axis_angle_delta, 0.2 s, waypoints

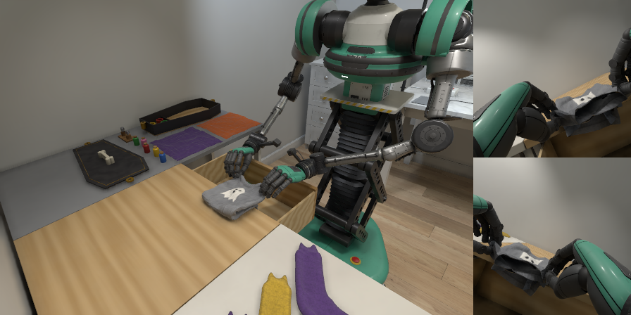R 481 -198 788, 70 37 -61, 66 0 75, 0, tips 17 45 121, 21 58 125, 5 60 124, -13 56 122, -28 58 109. L 493 -61 792, 75 -25 -61, -63 0 -77, 6, tips 16 -39 123, 21 -59 125, 4 -60 125, -13 -59 122, -28 -61 109. Base. Camera 1038 396 1330, -59 -63 -50, -71 70 -5

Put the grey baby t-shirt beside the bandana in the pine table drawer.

right position: 0.1 0.0 0.0; rotation: 0.05 -1.00 -0.04 0.8; thumb: 0.0 0.8 -0.3; index: -0.1 -0.8 -0.2; middle: 0.0 -0.2 -0.1; ring: 0.0 0.0 0.0; little: 0.0 0.1 0.0
left position: 0.7 -0.1 0.2; rotation: -0.06 1.00 0.04 0.3; gripper: 2.4; thumb: 0.0 1.3 0.1; index: 0.0 -0.9 0.0; middle: 0.0 -0.8 0.0; ring: 0.0 -0.9 0.0; little: 0.0 -0.9 0.0
base: 0.0 0.0 0.0
